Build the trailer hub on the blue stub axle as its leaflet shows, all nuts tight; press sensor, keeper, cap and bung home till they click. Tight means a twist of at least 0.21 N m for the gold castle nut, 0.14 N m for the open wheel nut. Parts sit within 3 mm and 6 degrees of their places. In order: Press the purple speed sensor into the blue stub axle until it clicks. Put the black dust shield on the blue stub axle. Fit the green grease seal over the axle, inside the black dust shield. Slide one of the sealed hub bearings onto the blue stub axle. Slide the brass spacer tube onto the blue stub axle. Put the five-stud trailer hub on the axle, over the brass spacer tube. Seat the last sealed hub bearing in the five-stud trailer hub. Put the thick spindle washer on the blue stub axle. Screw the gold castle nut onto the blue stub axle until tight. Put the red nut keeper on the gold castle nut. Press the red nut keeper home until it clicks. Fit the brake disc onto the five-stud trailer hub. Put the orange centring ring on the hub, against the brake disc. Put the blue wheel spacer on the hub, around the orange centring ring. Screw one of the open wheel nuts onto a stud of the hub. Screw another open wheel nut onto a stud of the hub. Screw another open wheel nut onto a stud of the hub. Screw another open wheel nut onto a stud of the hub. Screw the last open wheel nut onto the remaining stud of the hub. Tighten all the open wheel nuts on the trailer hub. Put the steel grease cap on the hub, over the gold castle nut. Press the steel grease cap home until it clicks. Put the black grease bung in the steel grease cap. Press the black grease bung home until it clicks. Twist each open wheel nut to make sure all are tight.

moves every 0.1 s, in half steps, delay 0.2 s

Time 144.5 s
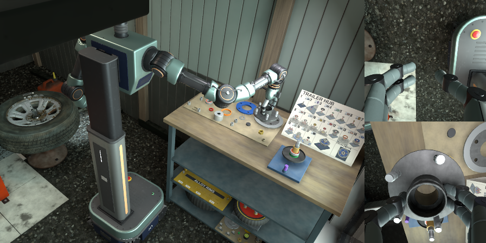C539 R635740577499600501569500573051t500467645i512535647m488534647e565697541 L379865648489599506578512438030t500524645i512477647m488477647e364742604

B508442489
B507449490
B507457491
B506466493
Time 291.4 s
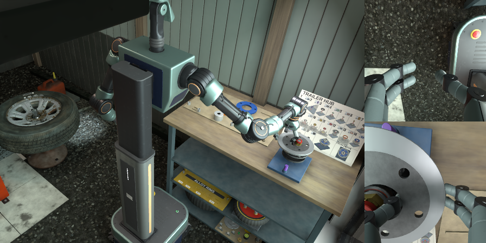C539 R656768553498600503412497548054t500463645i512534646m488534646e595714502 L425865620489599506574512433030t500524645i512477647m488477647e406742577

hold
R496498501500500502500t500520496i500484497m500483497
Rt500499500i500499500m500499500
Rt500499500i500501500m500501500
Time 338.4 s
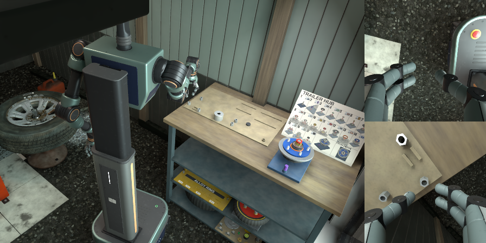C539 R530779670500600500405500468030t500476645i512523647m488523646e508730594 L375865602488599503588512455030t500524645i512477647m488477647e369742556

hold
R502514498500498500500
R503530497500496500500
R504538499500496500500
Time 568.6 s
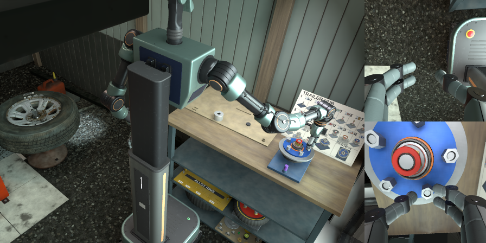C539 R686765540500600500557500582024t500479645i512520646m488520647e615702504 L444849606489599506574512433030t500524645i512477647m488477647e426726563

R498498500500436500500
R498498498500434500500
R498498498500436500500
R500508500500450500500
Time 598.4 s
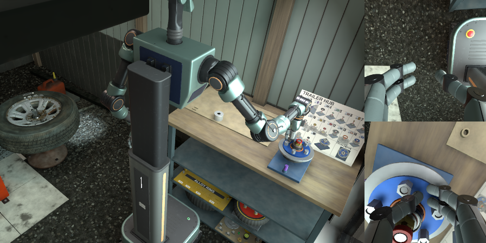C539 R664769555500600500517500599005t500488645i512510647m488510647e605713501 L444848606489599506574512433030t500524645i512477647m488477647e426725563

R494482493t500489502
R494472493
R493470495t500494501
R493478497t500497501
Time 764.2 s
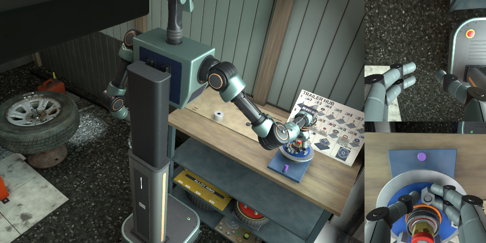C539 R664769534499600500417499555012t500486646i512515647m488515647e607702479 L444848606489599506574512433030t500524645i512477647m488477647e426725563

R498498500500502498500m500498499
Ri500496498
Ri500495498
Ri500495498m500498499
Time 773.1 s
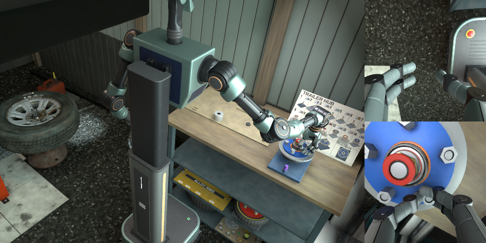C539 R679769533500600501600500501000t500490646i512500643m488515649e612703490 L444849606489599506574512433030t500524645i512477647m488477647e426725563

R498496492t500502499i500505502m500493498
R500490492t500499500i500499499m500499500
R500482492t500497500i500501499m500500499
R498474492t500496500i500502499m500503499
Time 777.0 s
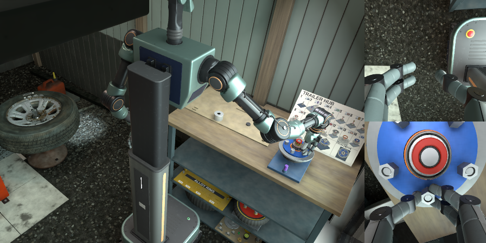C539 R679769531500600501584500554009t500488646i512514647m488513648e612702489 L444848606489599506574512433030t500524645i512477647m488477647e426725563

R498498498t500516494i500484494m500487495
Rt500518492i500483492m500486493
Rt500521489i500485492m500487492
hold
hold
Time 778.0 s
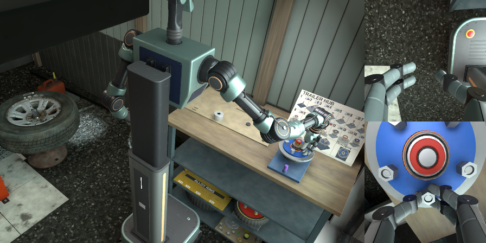C539 R679769531500600501588499547005t500490646i512512648m488513647e612702489 L444848606489599506574512433030t500524645i512477647m488477647e426725563

R499496496498540498500t500514493i500487492m500485494
R499498494498540500500t500516492i500486493m500484493
R499496494500540500500
R500498490498538500500t500504500i500506504m500496498
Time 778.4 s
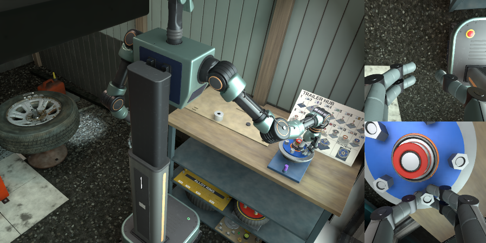C539 R679769532501600501598499522004t500490645i512509645m488512648e611703489 L444848606489599506574512433030t500524645i512477647m488477647e426725563

R500500490500524500500t500504500i500514507m500493497
Ri500517508m500492497 L500498498
R502502489i500514506m500491497
Rt500507498i500502501m500487496
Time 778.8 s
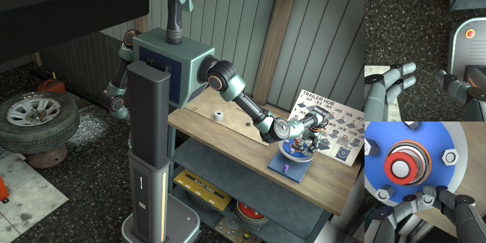C539 R679769532501600501600499502004t500490646i512508646m488515648e611702489 L444849606490599506574512433030t500524645i512477647m488477647e426725563

Rt500510496i500496498m500485495
Rt500511494i500492497m500493498
Rt500510493i500488494m500501500
Ri500483492m500507502
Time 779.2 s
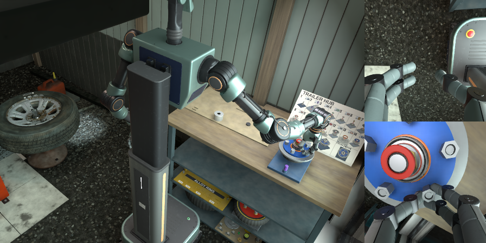C539 R679769531501600501600499501000t500492646i512517649m488502644e611702488 L444848606490599506574512433030t500524645i512477647m488477647e426726563

Rt500506495i500482492m500507502
R498494500t500504498i500490497m500502501
R496486501t500502500i500500501m500497499
R496478501t500500501i500502501m500497499
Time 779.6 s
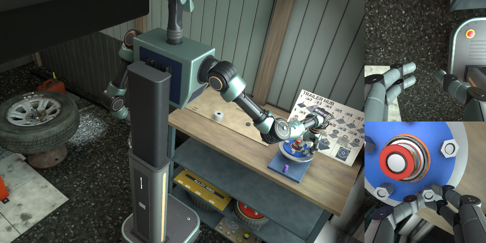C539 R679769531501600501600499501002t500493643i512516648m488507646e611702488 L444848606489599506574512433030t500524645i512477647m488477647e426725563

R498474500500502500500t500499500i500503500m500499499
R496474501t500498499i500504499m500502499
R496478501t500497500m500504500
R498484498t500495501i500498499m500507501
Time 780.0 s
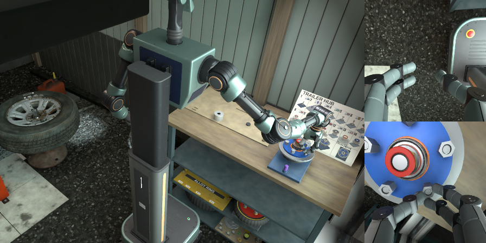C539 R679766531501600501600499500003t500491644i512518649m488505645e612701487 L444848606489599506574512433030t500524645i512477647m488477647e426725563

Ri500496499m500507502
Rt500496501i500495499
Rm500503501
Ri500498499
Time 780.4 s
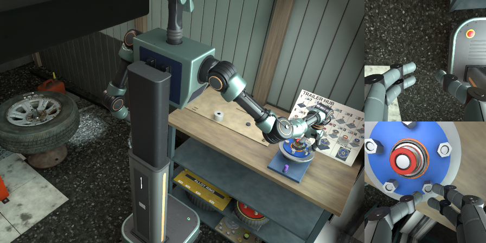C539 R679763531501600501600499500011t500487645i512518648m488512646e613699486 L444848606489599506574512433030t500524645i512477647m488477647e426725563

R498496500500490500500t500493500i500504499m500507500
R498498502500472500500
R500498502498456500500
R500498502498448500500
R500498502500440500500
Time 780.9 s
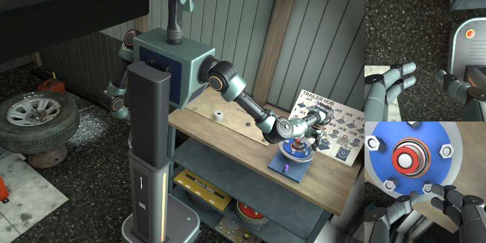C539 R679763531501600501600499510020t500481645i512518647m488517646e613700487 L444848606489599506574512433030t500524645i512477647m488477647e426725563

R500500500500436500500
R498510500500442500500
R498528500500464500500
R498532500500484500500
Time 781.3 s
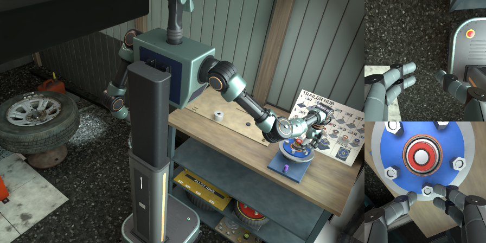C539 R680764531500600500587500549024t500479645i512520647m488520646e613700488 L444848606489599506574512433030t500524645i512477647m488477647e426725563

R496518501
hold
hold
hold
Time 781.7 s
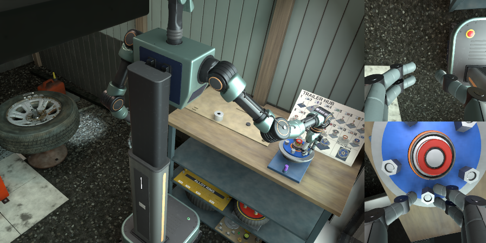C539 R680769531500600500577500564024t500479645i512520647m488520646e612703491 L444848606489599506574512433030t500524645i512477647m488477647e426725563

R498498498
hold
R500498498500502500500
R500496498500504500500
hold
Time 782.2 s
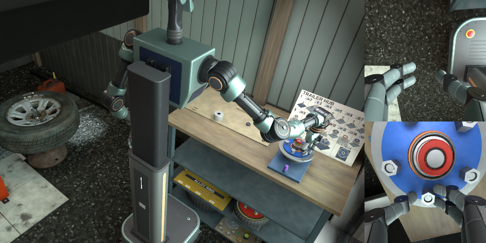C539 R680769531500600500577500563024t500479645i512520647m488520646e612703491 L444848606489599506574512433030t500524645i512477647m488477647e426725563

hold
hold
Rt500507500i500493500m500493500
Rt500502500i500498500m500499500
Rt500513495i500489496m500490497
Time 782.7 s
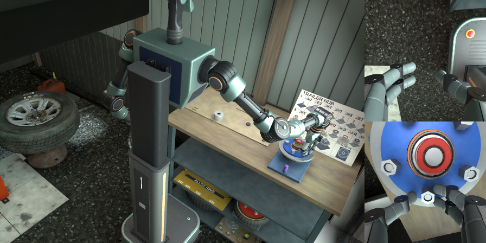C539 R680769531500600500578500562024t500479645i512520647m488520646e612702491 L444848606489599506574512433030t500524645i512477647m488477647e426725563

R498498498t500504500i500495500m500496500
Ri500500501
Rt500495502i500503501m500498501
Rt500503499i500496499m500497499
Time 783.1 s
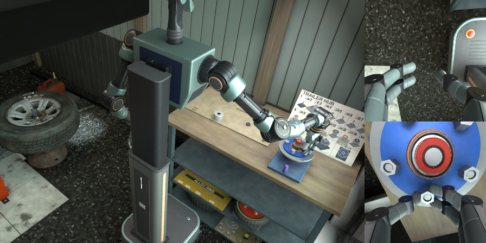C539 R680769531500600500578500562010t500487644i512514646m488513646e612702491 L444848606489599506574512433030t500524645i512477647m488477647e426725563

Rt500519491i500483493m500486494
Rt500531482i500473488m500477488
Rt500530481i500473486m500476488
Rt500524486i500476489m500488493
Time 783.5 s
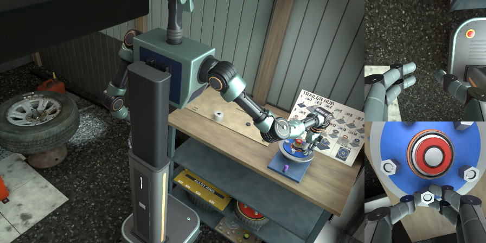C539 R680769531500600500578500562006t500489644i512514646m488509645e612702491 L444848606489599506574512433030t500524645i512477647m488477647e426725563

Rt500523486i500474487m500497499
Rt500522487i500471485m500498499
R504508507498502500500i500470485m500497499
R503508505500506500500i500472486
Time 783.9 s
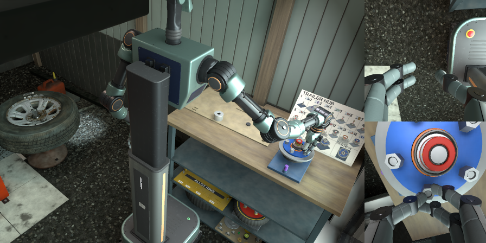C539 R679768530500600500578500562000t500494641i512515647m488493638e612702490 L444848606490599506574512433030t500524645i512477647m488477647e426725563

R501508506500512500500t500521488i500473487m500498500
R501510506500518500500
R501510506500520500500t500519489i500473487
R501512506502520500500t500518491m500499500
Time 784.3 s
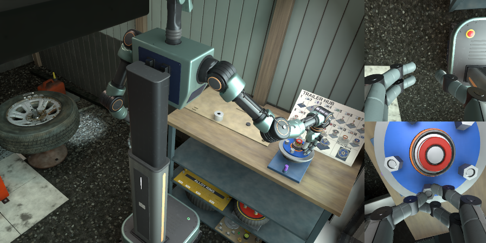C539 R679767530500600499581501558000t500494641i512516648m488494638e612702490 L444849606490599506574512433030t500524645i512477647m488477647e426726563

R503512505502520500500t500517491i500474488
R503512503502518500500m500500501
Rt500515493i500475489m500501501
Rt500514493i500476489
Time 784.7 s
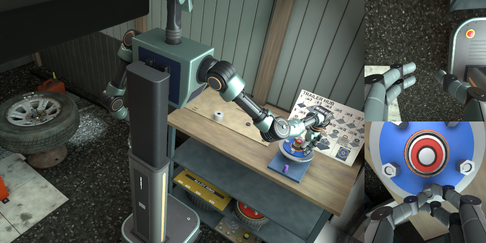C539 R679767531499600499588501547000t500495641i512516648m488494638e612702490 L443849606490599506574512433030t500524645i512477647m488477647e426725563

Rt500513494m500502501
Rt500512495i500478491m500503502
Rt500510496i500481492m500503502
R502510502t500508496i500482492m500504502
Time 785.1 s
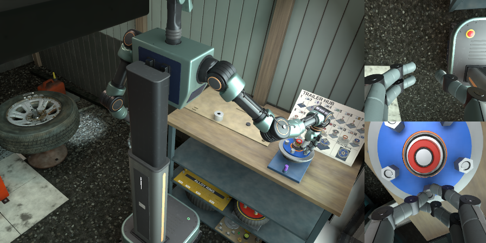C539 R679767531500600500589500545000t500496641i512515648m488495639e612702490 L444849606490599506574512433030t500524645i512477647m488477647e426726563

R502502502t500501500i500488495m500509504
R502494500t500493503i500496498m500516506
R504484499t500489504i500500499m500517506
R502480498t500489504i500502500m500517506
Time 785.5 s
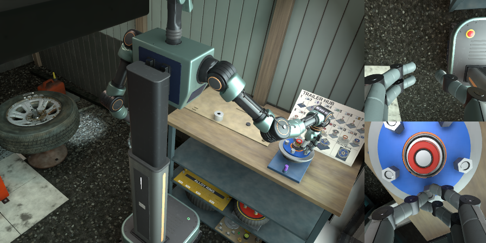C539 R679766532500600500589500545000t500495641i512513647m488499641e612702490 L444849606490599506574512433030t500524645i512477647m488477647e426726563

R498476498t500494502i500502500m500515505
R496478499m500505502
Rm500499500
hold
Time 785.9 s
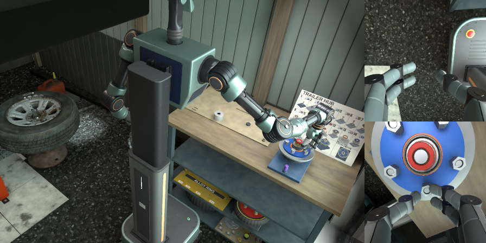C539 R680763531500600500590500544014t500485645i512514647m488517647e613700489 L444848606489599506574512433030t500524645i512477647m488477647e426726563

hold
R503478503500494500500t500497500i500503500m500502499
R506460507500486500500t500494500i500505500m500505500
R511464512500466500500t500495500m500505500
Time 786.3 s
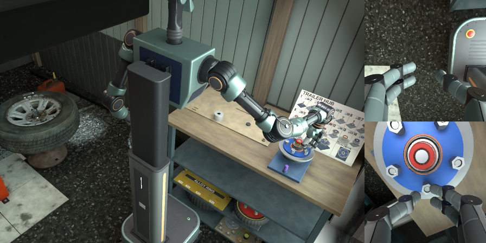C539 R680762531500600500590500545013t500484646i512515647m488515647e613700488 L444848606489599506574512433030t500524645i512477647m488477647e426725563

R512484518500446500500
R515496521500436500500
R517498523500434498500
R514500526500436498500
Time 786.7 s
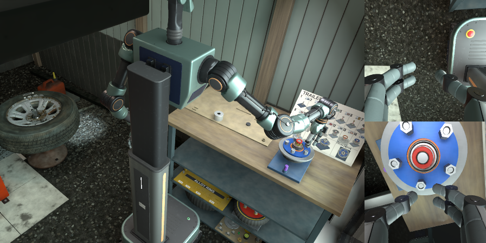C539 R683756534500600500573500569023t500479646i512519647m488520647e615699491 L444848606489599506574512433030t500524645i512477647m488477647e426725563

R512498526500434500500
R508496527500434500500
R504496530500434498500
R502498530500434498500
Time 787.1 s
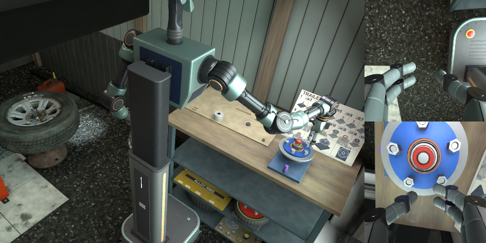C539 R686757540499600500534500594024t500479646i512520647m488520647e617700500 L444848606489599506574512433030t500524645i512477647m488477647e426725563

R502504528500438500500
R501524522500452500500
R499546515500470500500
R497556507500484500500
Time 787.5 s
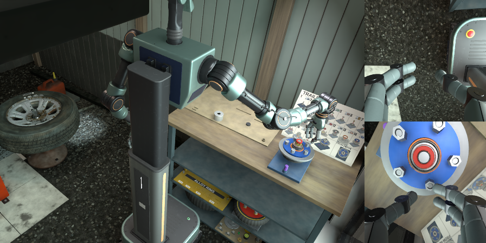C539 R688758546500600500489500599024t500479646i512520647m488520647e617701508 L444848606489599506574512433030t500524645i512477647m488477647e426725563

R498550500
R498530498
R498510498
hold
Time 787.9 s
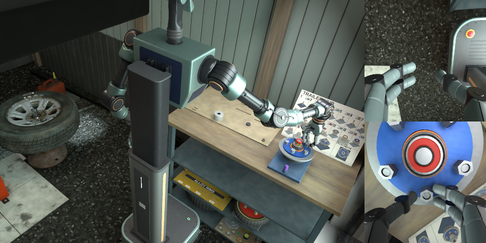C539 R688769547499600499478500598024t500479646i512520647m488520647e616702513 L444848606489599506574512433030t500524645i512477647m488477647e426725563

hold
hold
Rt500504500i500496500m500495500
Rt500505500i500495500
Rt500505500i500495500m500494500
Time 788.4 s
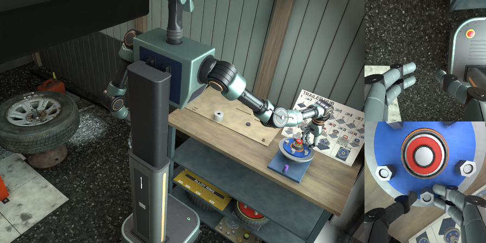C539 R688769547500600500479500598024t500479646i512520647m488520647e616702514 L444848606489599506574512433030t500524645i512477647m488477647e426725563

Rt500505500i500499500m500494500
Rt500505500m500495500
Rt500511496i500490497m500492497
Rt500518491i500483494m500487494
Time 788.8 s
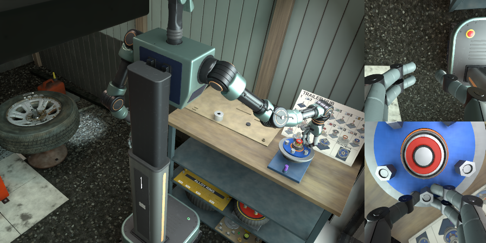C539 R688769547500600500479500598012t500485646i512516647m488513647e616703514 L444848606489599506574512433030t500524645i512477647m488477647e426725563

Rt500519490i500482493m500485493
Rt500519490i500482493m500486493
Rm500485493
Rt500518491i500483493m500486494
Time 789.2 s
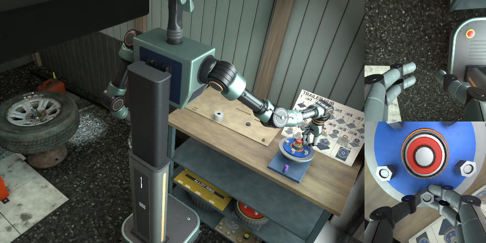C539 R688769547500600500479500598005t500489644i512513646m488510646e616703514 L444848606489599506574512433030t500524645i512477647m488477647e426725563

Rt500517491
R498496500500502498500t500519490i500482492m500485493
R498496500500508498500t500521488i500480491m500484492
R498496500500516500500t500524487i500479491m500482492
R498496500500520500500
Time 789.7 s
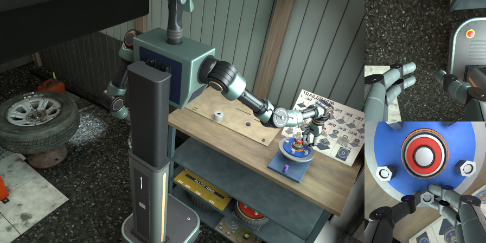C539 R688769547500600500480500598006t500488645i512513647m488510646e616703514 L444848606489599506574512433030t500524645i512477647m488477647e426725563

R498496500500520500500t500521489i500481492m500484493
R498498500500520498500m500484492
R498498500500518500500i500481491
R498498500500512500500t500521489i500482492
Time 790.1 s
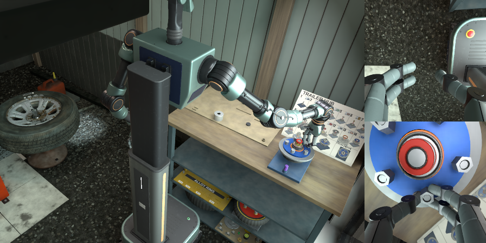C539 R687769547500600500493500600005t500489645i512513647m488510646e616703513 L444848606489599506574512433030t500524645i512477647m488477647e426725563

Rt500520489m500484492
Ri500483492
Rm500485493
Rt500514494i500488495m500490496
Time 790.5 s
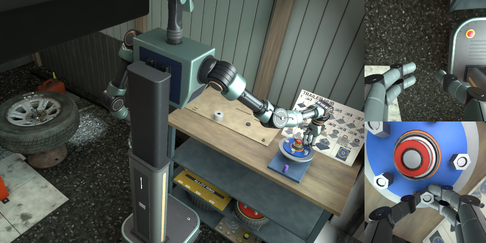C539 R687769547500600500499500600004t500489644i512512646m488508646e616703513 L444848606489599506574512433030t500524645i512477647m488477647e426725563

Rt500516493i500485494m500491496
Rt500518491i500483493m500489495
Rt500519490i500482492m500489495
Ri500482492
